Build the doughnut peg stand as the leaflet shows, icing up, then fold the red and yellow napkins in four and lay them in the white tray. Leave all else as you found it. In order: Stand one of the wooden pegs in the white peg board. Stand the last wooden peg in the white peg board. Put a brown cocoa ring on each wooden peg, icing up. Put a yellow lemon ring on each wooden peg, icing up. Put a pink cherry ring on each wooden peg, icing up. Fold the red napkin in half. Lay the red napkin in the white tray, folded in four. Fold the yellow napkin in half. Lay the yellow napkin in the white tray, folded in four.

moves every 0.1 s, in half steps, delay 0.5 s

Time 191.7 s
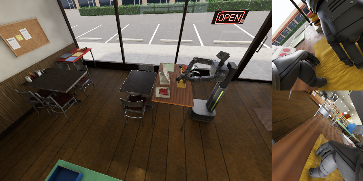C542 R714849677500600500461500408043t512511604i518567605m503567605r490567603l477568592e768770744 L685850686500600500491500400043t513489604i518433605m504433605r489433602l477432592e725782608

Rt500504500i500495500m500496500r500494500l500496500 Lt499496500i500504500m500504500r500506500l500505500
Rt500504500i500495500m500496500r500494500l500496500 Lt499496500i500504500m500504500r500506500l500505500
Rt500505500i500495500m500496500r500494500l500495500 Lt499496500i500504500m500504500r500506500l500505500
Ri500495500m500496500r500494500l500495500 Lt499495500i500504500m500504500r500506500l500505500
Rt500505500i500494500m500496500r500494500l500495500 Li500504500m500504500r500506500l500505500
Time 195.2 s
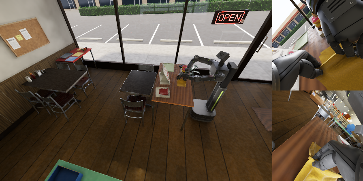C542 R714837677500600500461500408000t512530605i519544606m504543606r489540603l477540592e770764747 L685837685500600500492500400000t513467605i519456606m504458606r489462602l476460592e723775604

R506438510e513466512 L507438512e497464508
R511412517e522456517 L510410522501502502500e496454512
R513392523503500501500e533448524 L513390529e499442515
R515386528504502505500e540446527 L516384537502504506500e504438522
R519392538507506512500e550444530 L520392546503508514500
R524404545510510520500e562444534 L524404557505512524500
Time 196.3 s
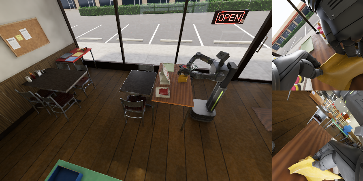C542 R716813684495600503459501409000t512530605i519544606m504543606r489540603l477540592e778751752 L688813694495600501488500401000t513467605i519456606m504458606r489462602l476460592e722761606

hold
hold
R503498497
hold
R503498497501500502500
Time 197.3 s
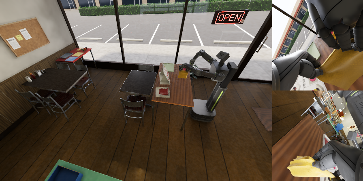C542 R720800694478597513450500413000t511530605i519544606m504543606r489540604l477540592e793742759 L692800706475597506479500402000t514467605i519456606m504458606r489462602l476460592e725752613

B515509515
B526516526
B536522536
B543527543
B547530547
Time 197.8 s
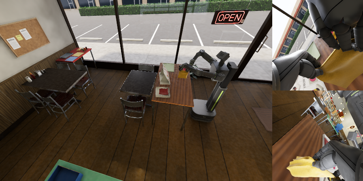C542 R720800694477597513450500413000t511530605i519543606m504543606r489540604l477540592e793742759 L692800706475597505479500402000t514467605i519456606m504458606r489462602l476460592e725752613

B546530547
B544528544
B538524539
B530519531
B520512521
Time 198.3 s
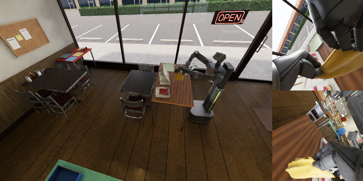C542 R694801674476597510461500408000t511530605i519544606m504543606r489540604l477540592e763742749 L665800682475597502491500400000t514467605i520456606m504458606r489462602l476460592e712752597

B510505509
B507500502
B513497499
B524494499
B534493500
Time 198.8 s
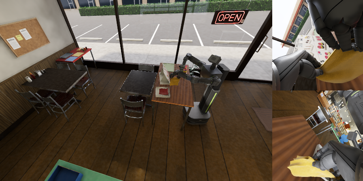C542 R667800646475597507475500403000t511530605i519543606m504543606r489540604l477540592e723742730 L637800650475597499505500400000t513467605i520456606m504458606r489462602l476460592e695751571

B542492500
B547490500
B549489500
B548490500
B546491499
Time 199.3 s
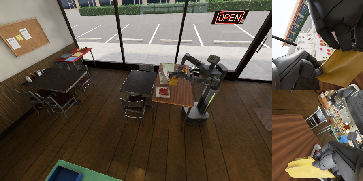C542 R660800647474596507475500403000t511530605i519543606m504543606r489540604l477540592e714743728 L631799650474596499506500400000t513467605i520456606m504458606r489462602l476460592e688752570

B541491499
B533493500
B524495500
B514497500
hold
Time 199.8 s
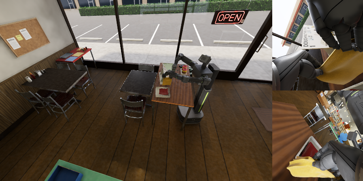C542 R634800652475597506475500403000t511530605i519543606m504543606r489540604l477540592e689743733 L604800655474597498506500400000t513467605i520456606m504458606r489462602l476460592e664752574

hold
hold
hold
hold
hold
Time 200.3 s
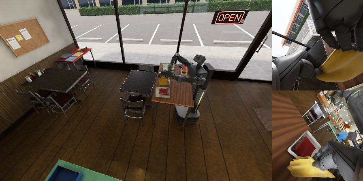C542 R620800654475597506475500403000t511530605i519543606m504543606r489540604l477540592e673742736 L590800658474597499506500400000t513467605i520456606m504458606r489462602l476460592e647751577

hold
hold
hold
hold
hold
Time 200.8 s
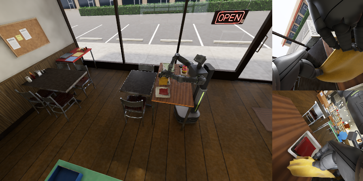C542 R620800654475597506475500403000t511530605i519543606m504543606r489540604l477540592e673743736 L591800658474597499506500400000t513467605i520456606m504458606r489462602l476460592e647752577

hold
hold
hold
R502510495 L502510495
R503526492 L503526492
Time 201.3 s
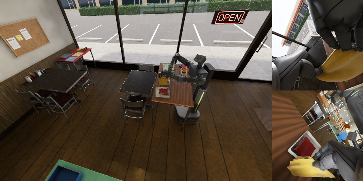C542 R620800654475597507475500403000t511530605i519543606m504543606r489540604l477540592e673742736 L591800658474597499506500400000t513467605i520456606m504458606r489462602l476460592e647752577

R503552486 L503552486
R505572479 L503574480
R505582468 L501582470
R502578454502500499500e450522455 L500580455504500500500e498544462
R498562432506502498500 L497562431507500502500e500540440
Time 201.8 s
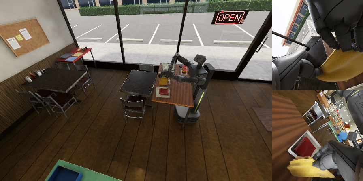C542 R620801654475597507475500403000t511530605i519543606m504543606r489540604l477540592e673743736 L591801658474597499506500400000t513467605i520456606m504458606r489462602l476460592e647752577

R493546410510502498500 L493546410511500500500e506536421
R491536394512500498500 L490536395513500501500e512542410
R490532386514500497500 L487532389515500501500e520546407
R489538388518500497500 L487538389518500502500e525558409
R491544392522500496500 L488544391522500502500e530568416
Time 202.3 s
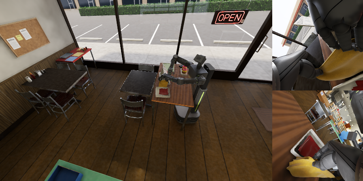C542 R620816649475597507475501403000t511530605i519543606m504543606r489540604l477540592e667747732 L591816653474597500506501400000t513467605i520456606m504458606r489462602l476460592e647759573

R490552395524500495500 L490552395524500501500
R491554398526500494500 L489554399527500503500
R491556403526500494500 L489558406527500503500
R493556410526500494500 L490558412529500502500
R494554419524500495500 L493556419527498503500
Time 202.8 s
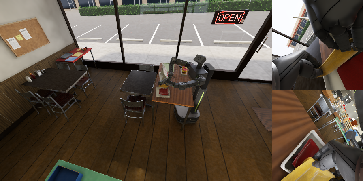C542 R618824628478596518475512404000t511530605i519544606m504543606r489540604l477540592e653748711 L588824632474596510506512401000t513467605i520456606m504458606r489462602l476460592e649767555

R495550425522500496500e503568390 L494552427524498501500
R496540435518500497500e508572409 L495542436520500501500e519542499
R498532445514500497500t503520493i498489496m500494497e513570427 L495532448515500501500t501482493i497512495r500499500e513532506
R500520461t502514495i498495497m500498497r500502499l499504500e510554449 L496520463t500488495i498507497m500501498r500495501l499496500
R501512476506500498500t502501498i499507500m500507499r500508500l498511501e510542470 L498512479505500502500t500501498i499496499m499491499r500491501l499489501
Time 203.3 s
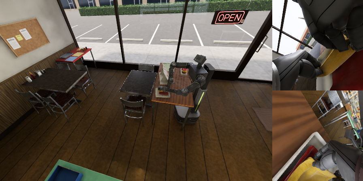C542 R615836609483592535476531408000t511530605i519543606m504543606r489540604l477540592e646755682 L586836612473592528505531405000t513467605i520456606m504458606r489462602l476460592e658784541

R502504489t501493499i499511500m500514500r500514499l499515500e506528483 Lt499510499i499488500m499486499r499485501l499484501
R502500495t502490500i499513499m500512500r501511499l499515500e505524496 L500498500t499512500i499488499m500486500r500484501l501485500
R502496499l501509499e503516501 Lt499511501m500491500r500490500
R501496502r501505499l501505499e501516504 L503494503t500505500i499497499m500497500r501495499
R501494502t500499500i500501500e501514504 Lt500501500
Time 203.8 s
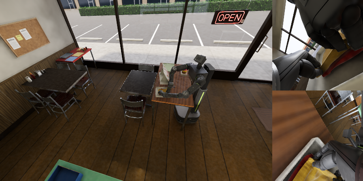C542 R614844597486588545477542412001t511530605i519543606m503544606r489542603l477542592e647768664 L584844600472588539505542409000t513467605i519455606m504457606r489460602l476458592e663794539

Re502516506 L503494501
R503496501
Re503514501 L503496501
hold
hold
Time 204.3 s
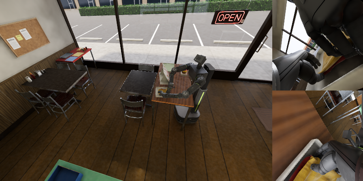C542 R614844596486588546477543413023t513522604i517557605m503557605r490555602l477558592e648772663 L584844600472587540505543410023t512478604i518443605m503443605r489444602l477441592e663795540

R503498503
hold
hold
hold
hold
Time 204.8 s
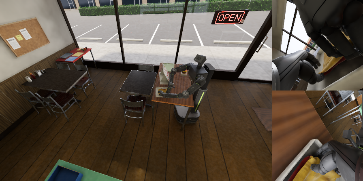C542 R614843596486587546477543413022t513522604i518557605m503557605r490557602l477559591e648774664 L584843600472587540505543410022t512478604i517443605m503443605r490443602l477441592e663794539

hold
R501498504 L503498503
L504498505
hold
R501498504
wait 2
R503488503 L503486501
R503472503t500497500i500503500m500502500r500503500l500503500e499502509 L503472501t500504500i501496500m500497500r500496500l500496500
R503444507498502501500t500492500i500508500m500508500r500508500l500508500e496492523 L505450496499498498500t500509500i501491500m500491500r500491500l500491499
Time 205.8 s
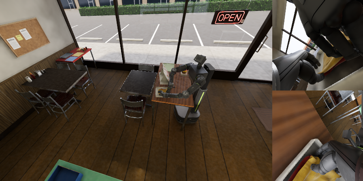C542 R614843596486587546477543413022t513522604i518557605m503557605r490557602l477559591e648775664 L584843600472587540505543410022t512478604i517443605m503443605r490443602l477441592e663794539

R506422517496508501500t500486500i500513500m500513500r500512501l500514500e491480533 L506434489499494496500t500514500i500486500m500486500r500489500l500486499
R511402534493516503500t500483500i500517500m500516500r500514501l500516499e487454556 L513420472498488494500t500517500i500483500m500484500r500486501l500484498
R516394552489522504500t500482500i500518500m500518500r500515500l500516497 L520416456496480491500t500519500i500482500m500482500r500485500l500485497
R522396569486526503500t500484500i500513500m500516500r500515499l500512496 L526408439495472487500t500515500i500486500m500485500r500485500l500488496
R526404580485528501500i500509500r500512499 L530404428494468485500r500488499
R526414584485528501500e508412598 L531402426494468485500l500497499e546420431
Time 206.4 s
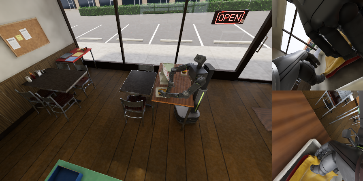C542 R614838597486588546476542412031t513518604i518561605m503562606r490562602l477564592e647774666 L584838599472587539506543410033t512483604i518438605m503438605r490438602l477435592e663793538

R525426581488526502500r500503500e515402590 L530408428494468485500i500499500
R521444567490522502500e518416568 L523426444496474489500r500499500
R517462549494516500500 L517448459496482491500
R511480528 L509470479
hold
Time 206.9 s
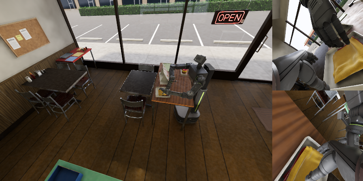C542 R617818608491591540461533414077t513494605i518584606m503584606r490583602l477584588e645764682 L588820588472591531524538411077t512505604i518416605m503416605r490417602l477416588e669781524

hold
L503498501
hold
hold
hold
